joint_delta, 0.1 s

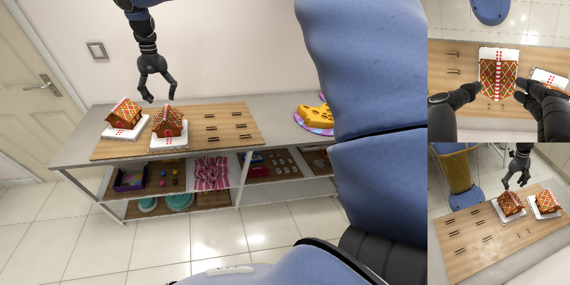R joints 123 10 -118 86 -71 35 81, 817 39 251, -2 1 -100, 14 99 1, 66, tips 0 -46 177, 15 43 179, -15 43 178. Torso joints 657. Base. Camera 135 -23 614, 68 -18 -71, -26 -97 0

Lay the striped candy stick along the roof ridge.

R533498496508499532505509t500495499i500506499m500506500 B500500500
